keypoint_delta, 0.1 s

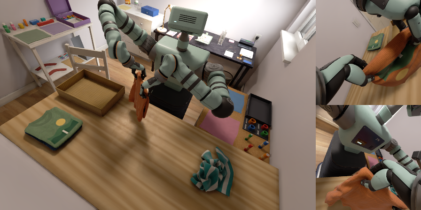R -43 530 649, 1 100 0, 97 -1 26, 6, tips 16 32 104, 18 51 105, 3 51 105. L 11 530 523, 0 100 0, 92 0 39, 4, tips 13 -34 103, 19 -51 105, 3 -51 104. Base. Camera 794, 9 75 66, 99 -12 0

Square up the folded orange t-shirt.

R502500511504500501492500501t499521490i499484494m501494497 L513500518494501500504501500t502481491i498515494m500506497 B500500500
